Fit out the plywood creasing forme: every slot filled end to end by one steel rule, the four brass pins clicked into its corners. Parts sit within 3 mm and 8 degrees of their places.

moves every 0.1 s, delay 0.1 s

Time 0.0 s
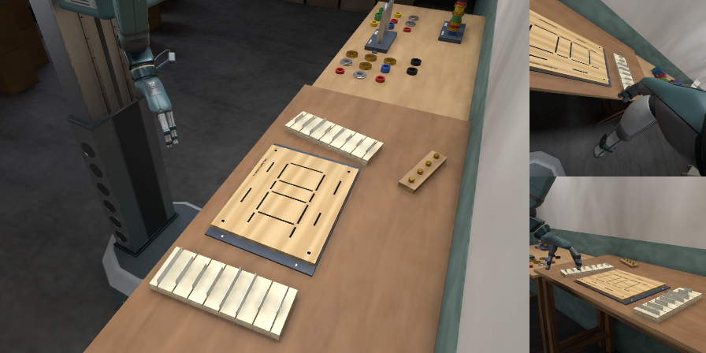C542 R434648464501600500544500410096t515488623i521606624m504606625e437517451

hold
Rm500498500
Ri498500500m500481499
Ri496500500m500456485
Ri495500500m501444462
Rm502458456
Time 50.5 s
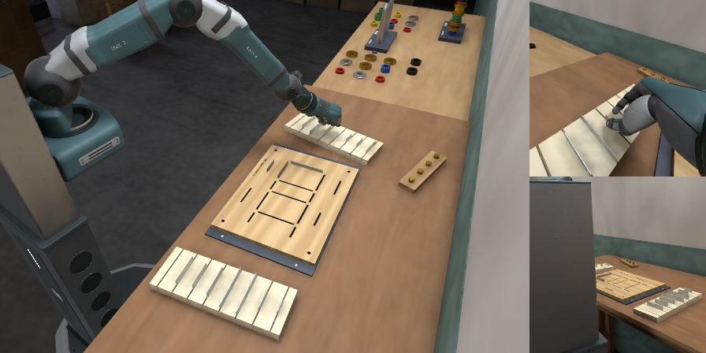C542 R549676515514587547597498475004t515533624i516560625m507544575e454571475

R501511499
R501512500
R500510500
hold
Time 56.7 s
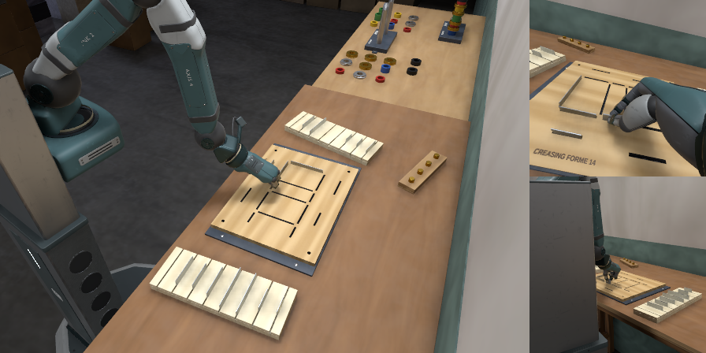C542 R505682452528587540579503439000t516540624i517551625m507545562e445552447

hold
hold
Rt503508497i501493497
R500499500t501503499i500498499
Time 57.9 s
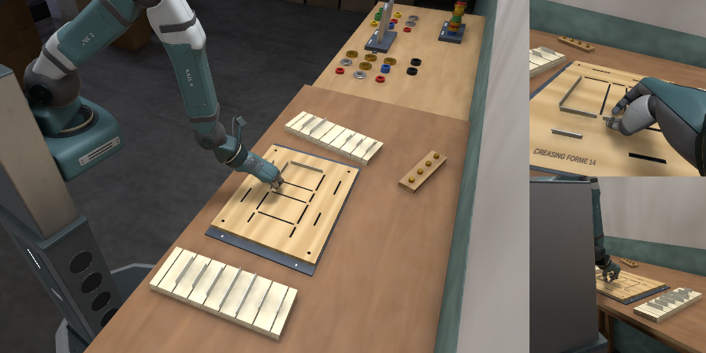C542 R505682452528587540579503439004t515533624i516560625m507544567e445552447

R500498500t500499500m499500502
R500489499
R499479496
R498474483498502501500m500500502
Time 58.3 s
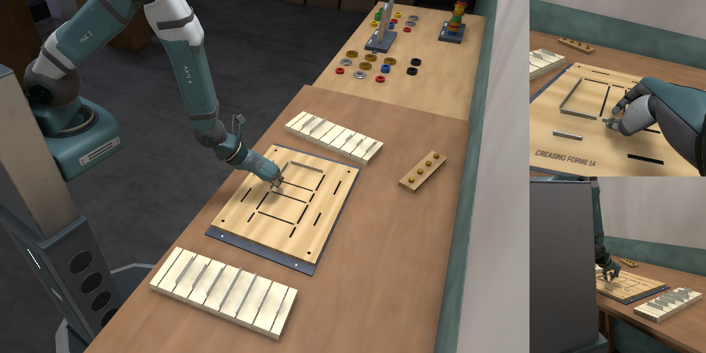C542 R505679451528587540579503439004t515533624i516561625m506544570e444550447

R497476468497504501500m500500502
R497484455496505502500m500500502
R496493448495506502500m500500502
R496498445494506503500m500500502
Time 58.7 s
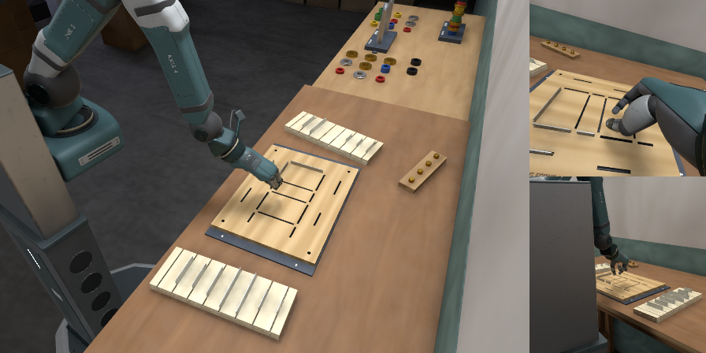C542 R503671437529590534575501434004t515533624i516561625m506543572e436542442

R495500444495506503500
R494500443495506503500
R495500443495506503500
R495500443495506503500
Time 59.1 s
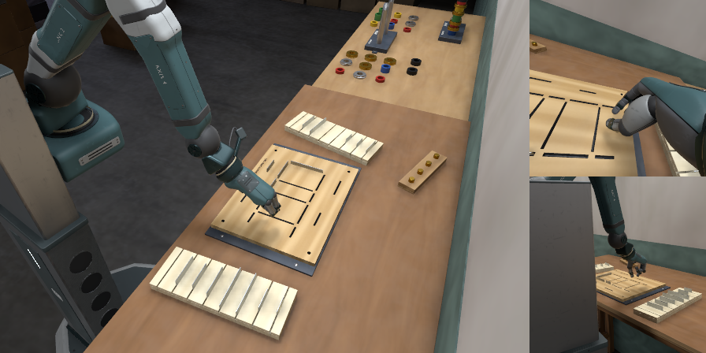C542 R502671416528593526570499428004t515533624i516561625m506543574e433542432

R495499443495505503500
R494499443495504504500
R494500443495504504500
R495500443496504504500
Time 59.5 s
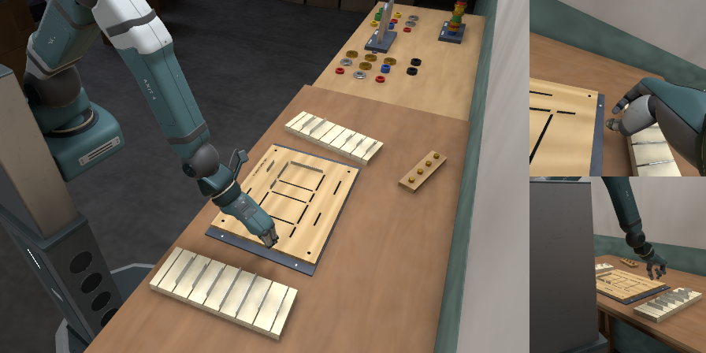C542 R500671389524596516564497423004t515533624i516561625m506543574e431544423

R495501445496504504500
R495504451496503504500
R495507459497502503500
R496510471
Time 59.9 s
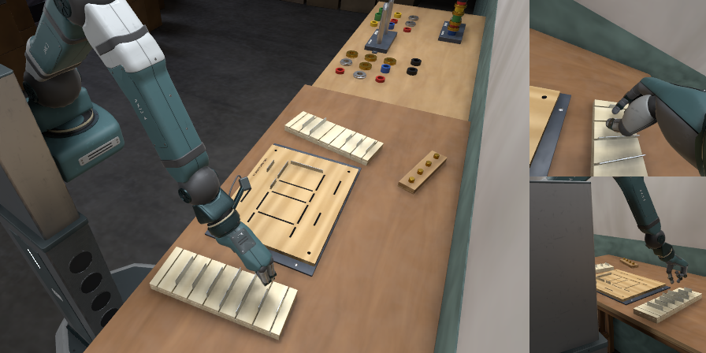C542 R498672368519598511560497420004t515533624i516561625m506543574e430548414

R498512484499501501500
R499508492
R499503497499500500500
hold
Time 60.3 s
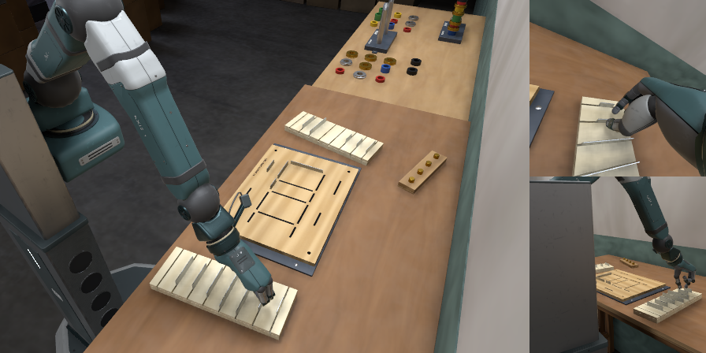C542 R498676361517598509559497419004t515533624i516561625m506543574e431553409

hold
R500505501
R500511501
R500512501
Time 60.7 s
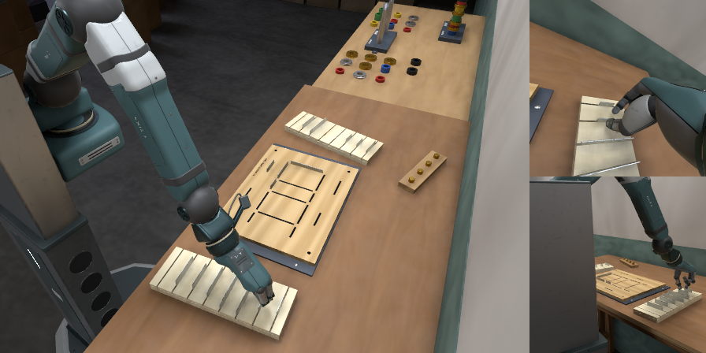C542 R497677361518598509559497420004t515533624i516561625m506543574e431553409

R500510501
R500506500
hold
hold
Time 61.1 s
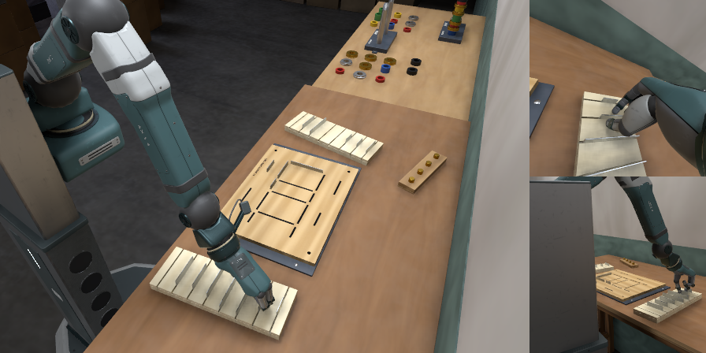C542 R498681361518598509559496420004t515533624i516561625m506543574e433556407

Rt500503500i500496500
hold
Rt500503500i500495500
Rt499503500i500495500
Ri500495500
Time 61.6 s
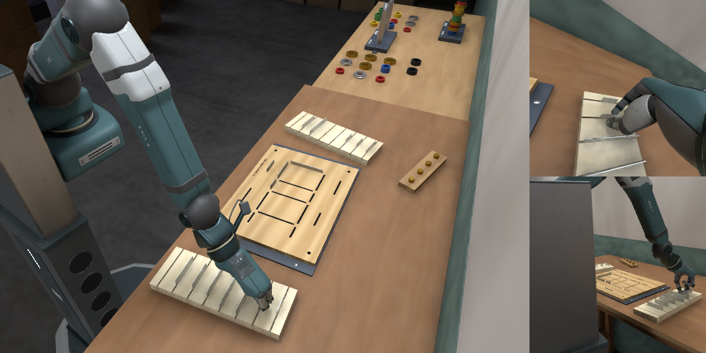C542 R497681361518598509559497420000t516535624i516557625m506543574e433556407

Rt500503501i501495500
Rt500503501i500497500
Rt501500500
Rt501504498i501493498m500500499
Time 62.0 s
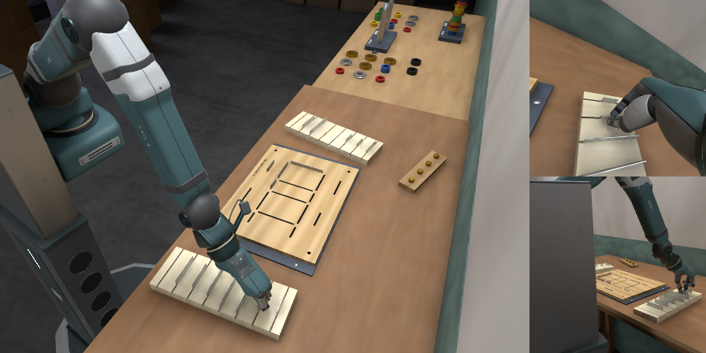C542 R497681361518598509559496420000t515537625i516553626m506543574e433556407

Rt501509496i502489496m500500497
Rt501511496i502488495
Rm500500497
Rt502511496i502488495m500500497
